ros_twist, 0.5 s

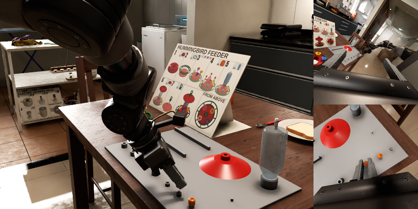R 450 -560 49, 44 -35 -83, -62 -78 0, 13. L 443 97 411, 11 -99 -7, -92 -13 36, 110. Base. Camera -30 -921 422, 71 63 -31, 67 -75 0

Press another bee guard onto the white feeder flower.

right_twist: {linear: {x: 0.088, y: 0.160, z: 0.071}, angular: {x: 0.01, y: 0.01, z: 0.33}}
right_gripper: {position: 0.000}
left_twist: {linear: {x: 0.000, y: 0.000, z: 0.000}, angular: {x: 0.00, y: 0.00, z: 0.00}}
left_gripper: {position: 0.110}
cmd_vel: {linear: {x: 0.000, y: 0.000}, angular: {z: 0.000}}
